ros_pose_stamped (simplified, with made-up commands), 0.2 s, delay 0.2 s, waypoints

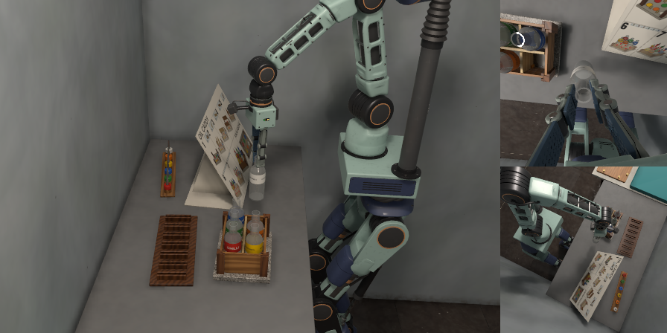R 368 148 235, -1 -1 -100, 39 -92 1, 22. Base. Camera 347 1666 1110, 3 -86 -51, -100 -5 4
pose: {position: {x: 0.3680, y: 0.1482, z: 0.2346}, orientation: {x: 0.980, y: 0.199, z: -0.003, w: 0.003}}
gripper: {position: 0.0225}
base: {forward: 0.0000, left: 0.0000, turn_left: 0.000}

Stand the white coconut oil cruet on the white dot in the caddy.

pose: {position: {x: 0.3628, y: 0.2481, z: 0.2646}, orientation: {x: 0.959, y: 0.283, z: -0.003, w: 0.001}}
gripper: {position: 0.0000}
base: {forward: 0.0001, left: 0.0000, turn_left: -0.001}
